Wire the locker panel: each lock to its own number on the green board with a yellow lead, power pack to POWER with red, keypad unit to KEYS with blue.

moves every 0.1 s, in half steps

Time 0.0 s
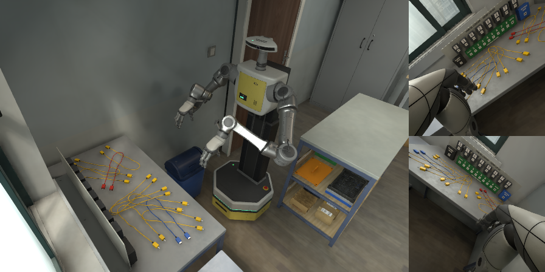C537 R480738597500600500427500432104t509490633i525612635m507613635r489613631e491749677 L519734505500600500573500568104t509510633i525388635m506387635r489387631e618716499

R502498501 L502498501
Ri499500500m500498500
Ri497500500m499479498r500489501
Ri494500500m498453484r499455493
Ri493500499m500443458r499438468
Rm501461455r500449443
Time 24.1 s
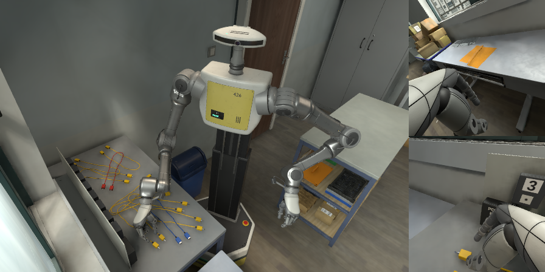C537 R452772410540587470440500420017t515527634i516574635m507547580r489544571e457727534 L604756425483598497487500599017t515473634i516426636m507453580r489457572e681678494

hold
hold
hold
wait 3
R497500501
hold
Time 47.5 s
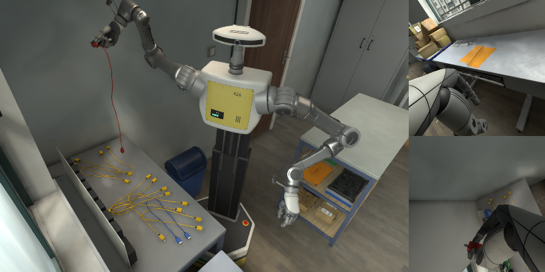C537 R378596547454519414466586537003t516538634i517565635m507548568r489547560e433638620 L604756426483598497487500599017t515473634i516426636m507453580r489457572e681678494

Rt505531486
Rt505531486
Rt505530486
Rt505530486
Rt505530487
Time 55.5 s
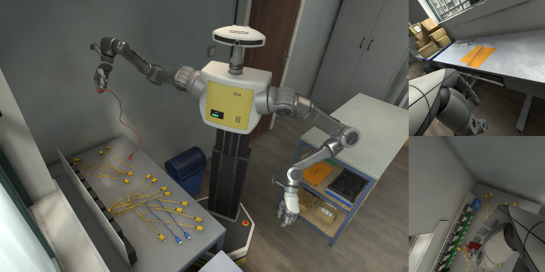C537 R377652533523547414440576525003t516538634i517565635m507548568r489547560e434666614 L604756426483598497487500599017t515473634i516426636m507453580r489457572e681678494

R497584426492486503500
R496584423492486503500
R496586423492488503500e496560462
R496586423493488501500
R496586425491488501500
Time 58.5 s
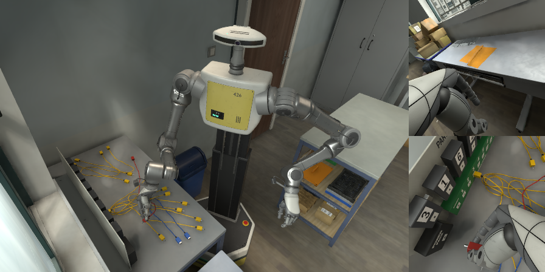C537 R445752418514569428445566552004t516536634i517565635m507549568r489546560e460727523 L604756425483598497487500599017t515473634i516426636m507453580r489457572e681678494

R496588440497528507500t505526490i505475489e552502445
R483586450498520506500t505529488i505472487e533498455
R471578458499512504500t505531486i506469485e507492460
R463556468
R465532475
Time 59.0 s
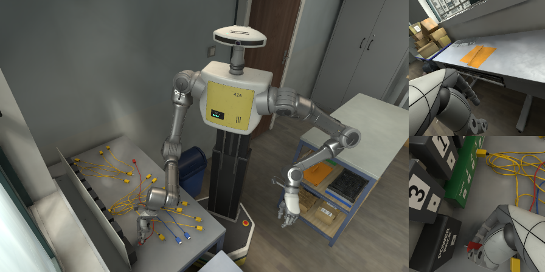C537 R440773404500568427451564560003t516537634i518565635m507549568r489546560e466726511 L604756425483598497487500599017t515473634i516426636m507453580r489457572e681678494

R475512488
hold
Rt505527489i505471487
Rt504519493i503479491m500500499r500501500
Rt504513496i502485495
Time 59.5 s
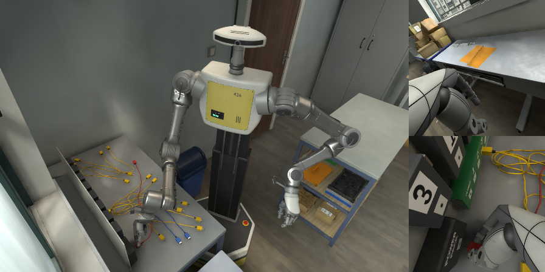C537 R437774402500568427451564560004t516537634i517565635m507549567r489547560e465725509 L604756425483598497487500599017t515473634i516426636m507453580r489457572e681678494

Rt504513496
R497500503t504514496
R496500505t504514496m499500501
hold
R499498504t504515496i502486495
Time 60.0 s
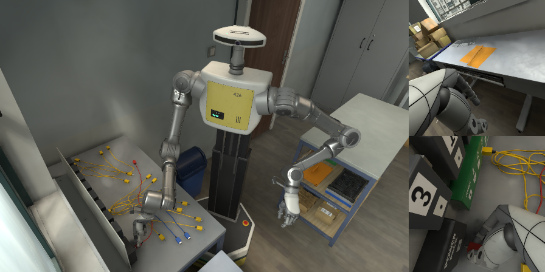C537 R437775403500568427451564560005t516536634i517565635m507549567r489547560e465725509 L604756425483598497487500599017t515473634i516426636m507453580r489457572e681678494

Rt504515495
Rt504514495
R497498501t504514495
R493498495497500501500t504514496
R490496492
R491496494
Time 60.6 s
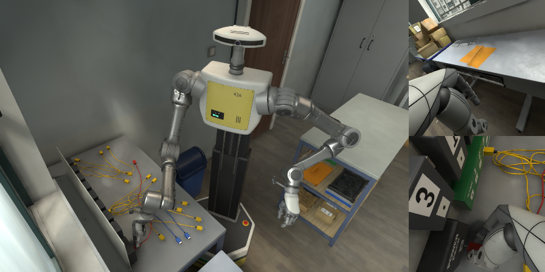C537 R436774402499567426451564559005t516536634i517565635m507549568r489547560e464725509 L604756425483598497487500599017t515473634i516426636m507453580r489457572e681678494

R493496495
R494498498
R494498498
Rt504517494i503483493
Rt505521493i504479492
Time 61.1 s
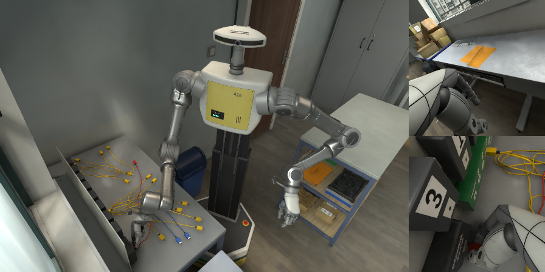C537 R435774400499567426451564559004t516536634i517565635m507549568r489547560e464724508 L604756425483598497487500599017t515473634i516426636m507453580r489457572e681678494

R497500501t505524491i504476490
Rt505527489i505473488
Rt506530487i506471486
R494500498t506533485i507468484
R490500492t506534485
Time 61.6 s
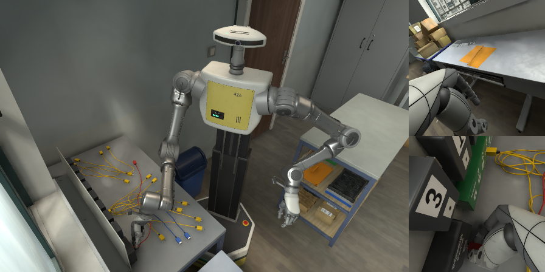C537 R435774400500567426451564559003t516537634i517565635m507549568r489547560e464724507 L604756425483598497487500599017t515473634i516426636m507453580r489457572e681678494

R484500487t506533485i507467483
R481502484t506533485
R481502484
Rt504534484i506468484
R490500492t504534484
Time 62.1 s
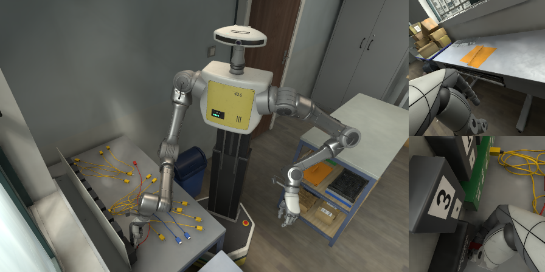C537 R433774399500567426451564559003t516537634i517565635m507549568r489547560e463723505 L605756426482598497487500599017t515473634i516426636m507453580r489457572e681678494

R493500497t504534484
R496500500t504534484
Rt504534484
Rt504534484
Rt504534484
Rt504534484
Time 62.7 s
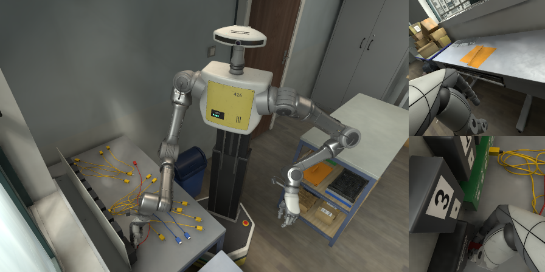C537 R434774399500567426451564559003t516537634i518565635m507549568r489547560e463724506 L604756425483598497487500599017t515473634i516426636m507453580r489457572e681678494

Rt502521492i503479492 L489498500
R497500501t500504499i500496499 L466500499499500504500
R499500502t500499500i500501500 L439502497500498506500
L415502496499496508500e453574488
R500490506501500503500t500500499e492500503 L401502495497498512500e442584483
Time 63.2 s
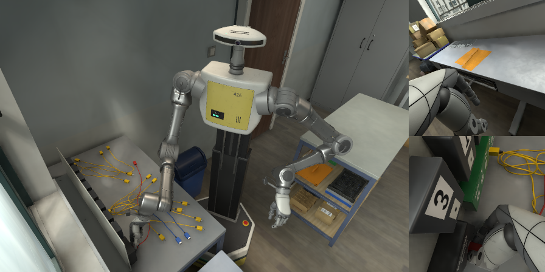C537 R434774399499567426451564559007t516535634i517567635m507549568r489547560e463724506 L593757424479598497485500599017t515473634i516426636m507453580r489457572e675688493

R504468521505500504500i500501500 L395502494497498512500e433586484
R507450537510496508500t499497500i500503500 L396504497499498513500e427582484
R509446553513488510500t499492501i500508500m500501503r500498504 L397502498499496513500e423576482
R506456565516480509500i499506500m500498507r500497507 L406502497497496512500e427566484
R504470571517472507500t499495500m500500506r500498508 L423500497499498508500e441550487
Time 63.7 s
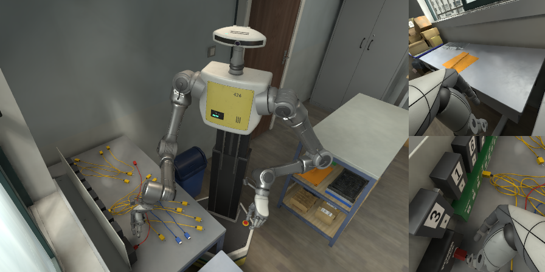C537 R435763411501575433441554560016t515528634i517574635m507548573r489544565e461725513 L564758422468595494482500598017t515473634i516426636m507453580r489457572e657709489

R501484572517466507500m500500505r500499506 L449502499498500506500e458530492
R503490574517464507500m500500502r500499504 L475500499499500504500
R503488574516464509500m500500502r500499503
R505488573516464509500m500500502
R504490571515464510500m500500502e458488561
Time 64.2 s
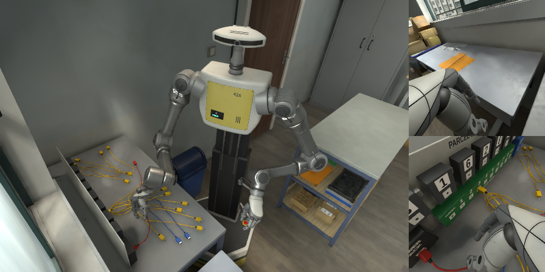C537 R437761430514584448420541544018t515527634i517574635m507548577r489543571e453725530 L559758422466594493482500598017t515473634i516426636m507453580r489457572e651713488

R504490571515464510500m500500502e456484562
R503488572514464512500m500500502e458482563 L499498502
R505488573514464512500e461480564
R505490573513466512500m500500502e463478565
R505490573512466513500m500499501e462474567
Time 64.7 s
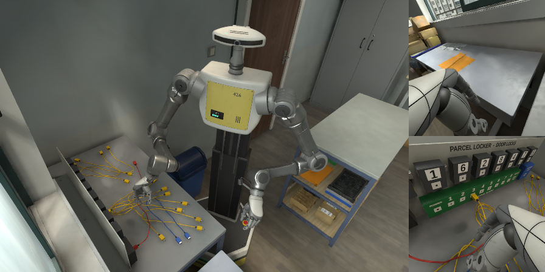C537 R438759450518591464406527520018t515527634i517574635m507548579r489543571e442721547 L559758422466594494482500598017t515473634i516426636m507453580r489457572e651713488

R507488574511466515500m500499501e462468567
R507488574511466515500e462464567
R507488574509466514500e464460568
R509490575509466516500e465456570
R509490575509466516500
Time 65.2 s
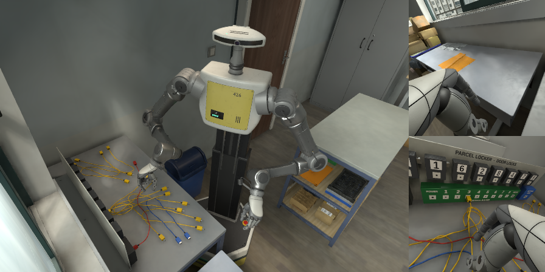C537 R440756470513597477401511491017t515527634i517574635m507547580r489543571e432711565 L559758422466594494482500598017t515473634i516426636m507453580r489457572e651713488

R508490577508466518500
R508490572507468516500
R507492557504476512500e477452551
R506494539501484509500
R503496519500492504500
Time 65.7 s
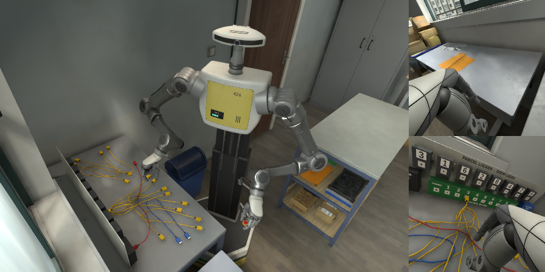C537 R441754484506598483404500470017t515527634i517574635m507547580r489543571e427699580 L559758422466594493482500598017t515473634i516426636m507453580r489457572e651713488

hold
R500500500
hold
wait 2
R502498501 L504500501
hold
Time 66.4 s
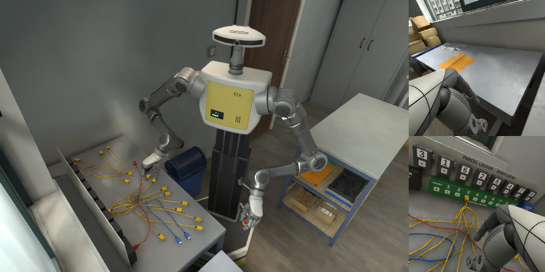C537 R441754484505598483405500469017t515527634i517574635m507547580r489543571e426698580 L559758422466594493482500598017t515473634i516426636m507453580r489457572e651713488

hold
hold
R502498501 B500500499
B501499494
B501498486
B502497478
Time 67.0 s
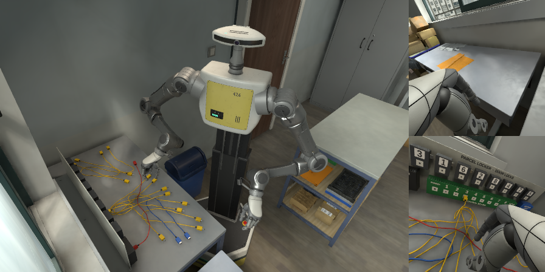C537 R440754486505598483404500471017t515527634i517574635m507547580r489543571e427698582 L557759422466594494484500599017t515473634i516426636m507453580r489457572e650713486

B503496470
B504495462
B504494454
B504493447
B505492441
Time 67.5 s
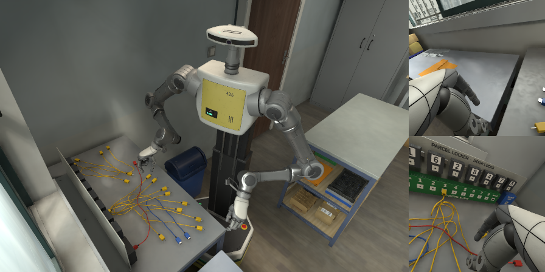C537 R432754499503598483401500483017t515527634i517574635m507547580r489543571e433698599 L540759420466594498496500600017t515473634i516426636m507453580r489457572e639713471

B506491435
B506490429
B506489425
B507489421
B507489418
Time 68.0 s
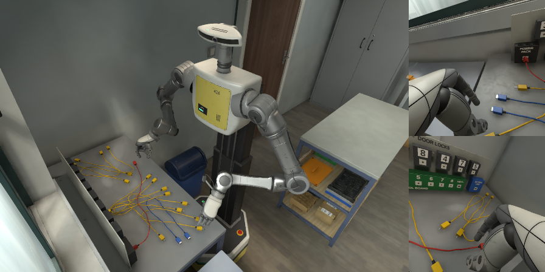C537 R422754528499598483400500509017t515527634i517574635m507547580r489543571e448698625 L507759425466594507521500598017t515473634i516426636m507453580r489457572e615713448

B507488416
B507488415
B507488414
B507488414
B507488414
